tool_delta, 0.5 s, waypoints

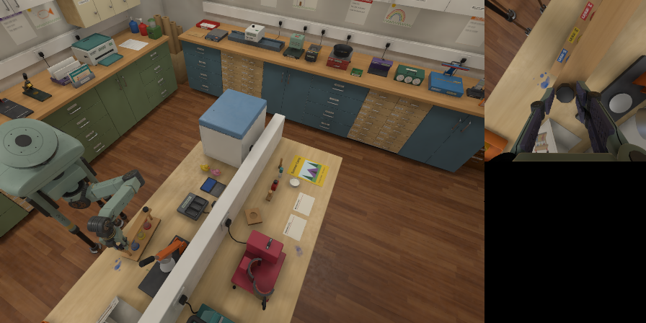R -604 1221 455, 0 100 0, 97 0 23, 38. Base. Camera 1384, 1 77 64, 100 -1 0

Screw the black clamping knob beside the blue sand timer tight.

R500498500501500405500 B500500500
